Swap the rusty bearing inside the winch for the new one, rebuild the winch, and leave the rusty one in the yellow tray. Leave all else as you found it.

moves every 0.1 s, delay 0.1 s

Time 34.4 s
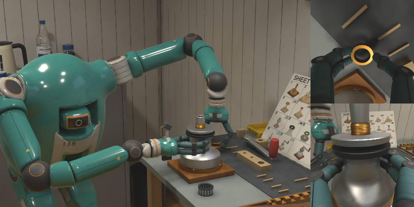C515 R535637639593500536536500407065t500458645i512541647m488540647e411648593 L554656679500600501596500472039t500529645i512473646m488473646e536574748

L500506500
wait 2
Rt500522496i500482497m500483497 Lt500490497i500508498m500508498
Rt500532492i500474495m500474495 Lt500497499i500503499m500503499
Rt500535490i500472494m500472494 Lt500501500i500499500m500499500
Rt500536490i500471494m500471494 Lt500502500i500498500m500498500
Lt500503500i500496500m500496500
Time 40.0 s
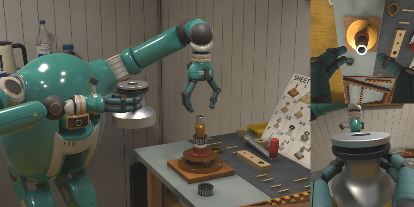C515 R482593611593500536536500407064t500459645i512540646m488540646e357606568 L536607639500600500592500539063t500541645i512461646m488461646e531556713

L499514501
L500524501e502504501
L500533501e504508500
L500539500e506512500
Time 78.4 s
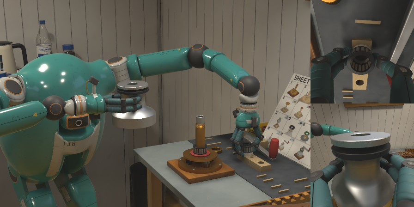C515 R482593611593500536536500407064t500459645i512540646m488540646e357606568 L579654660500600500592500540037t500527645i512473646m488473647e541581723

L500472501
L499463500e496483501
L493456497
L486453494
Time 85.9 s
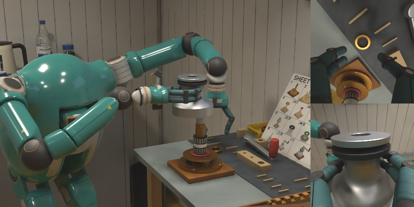C515 R530593636593500536536500407064t500459645i512540646m488540646e415626581 L553643678500600500596500474062t500540646i512461647m488461647e535573750

R513517507e507510510 L500520502
R504526502e498516506 L499511500
R500527501e494518505
R499528501e492518504
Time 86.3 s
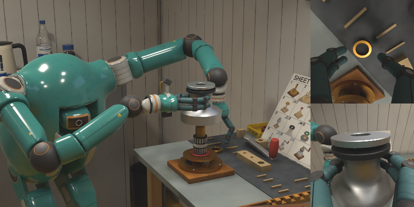C515 R535602639593500536536500407064t500459645i512540646m488540646e419630586 L554651679500600500596500471062t500540646i512461647m488461647e536575750

R499527501e492516504
R499526500
R499523501
R499519501
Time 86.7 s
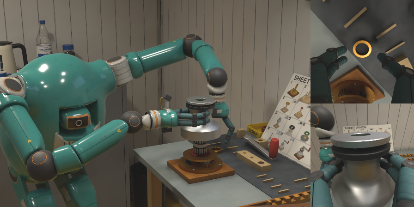C515 R535615639593500536536500407064t500459645i512540646m488540646e416638588 L554651679500600500596500472062t500540646i512461647m488461647e536575750

R499512500
R499505500
hold
hold
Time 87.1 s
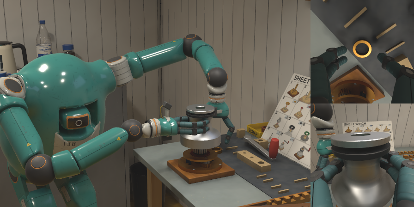C515 R535620639593500536536500407064t500459645i512540646m488540646e414641590 L554651679500600500596500472062t500540646i512461647m488461647e536575750

hold
hold
hold
R499496501
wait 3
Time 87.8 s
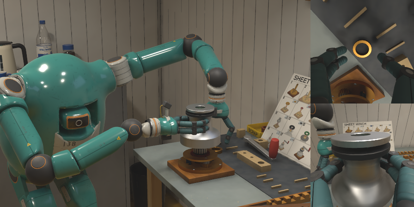C515 R535620639593500536536500407064t500459645i512540646m488540646e414641590 L554651679500600500596500472062t500540646i512461647m488461647e536575750

R500502500
R501506500
R500508500
R499507501
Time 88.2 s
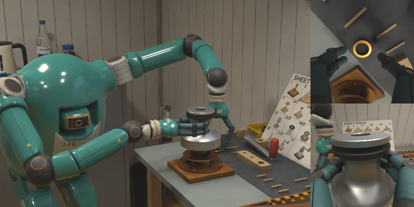C515 R535622639593500536536500407064t500459645i512540646m488540646e414642590 L554651679500600500596500472062t500540646i512461647m488461647e536575750

hold
R500500500
hold
hold
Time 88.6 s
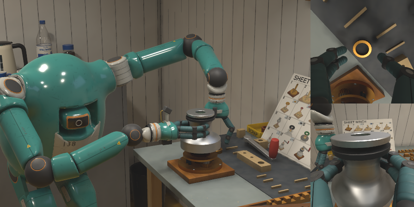C515 R535624639593500536536500407064t500459645i512540646m488540646e414643591 L554651679500600500596500472062t500540646i512461647m488461647e536575750

R499502500 L500508501
R499505501 L501516501
R500508501 L501518500
R500507501t500535492m500471492 L500516500
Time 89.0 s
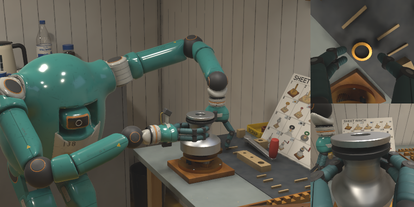C515 R535626639593500536536500407064t500459645i512540646m488540646e413644591 L554655679500600500596500472062t500540646i512461647m488461647e536576749

R499509500 L499510500
R499509500 L499503501
R499509500
R500509501
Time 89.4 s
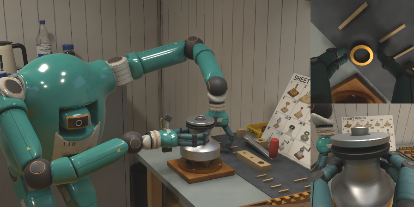C515 R535631639593500536536500407064t500458646i512539646m488539646e412646592 L554659679500600500596500472062t500540646i512461647m488461647e537577748

R500509501
R499508501
R499508500
R499507500
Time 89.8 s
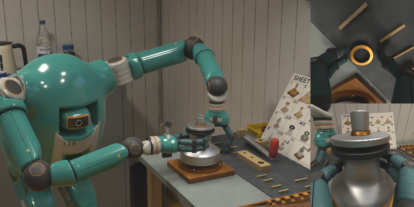C515 R535636639593500536536500407064t500458646i512539646m488539646e411647593 L554659679500600500596500472062t500540646i512461647m488461647e537577748

R500503500
hold
hold
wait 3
R500499500
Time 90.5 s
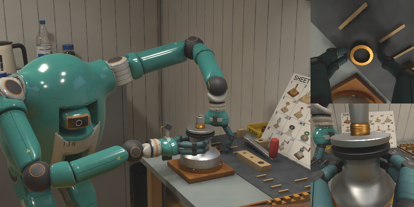C515 R535637639593500536536500407064t500458646i512539646m488539646e411648593 L554659679500600500596500472062t500540646i512461647m488461647e537577748

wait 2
R499501500t500519498i500486498m500485498 Lt500495500i500505500m500505500
Rt500501500i500499500m500499500
Rt500499500i500501500m500501500 Lt500495500i500505500m500505500
Rt500498500i500503500m500503500 Lt500495500i500505500m500505500
Rt500497500i500503500m500503500 Lt500495500i500505500m500505500
R500501500t500493500i500508500m500508500 Lt500495500i500505500m500505500
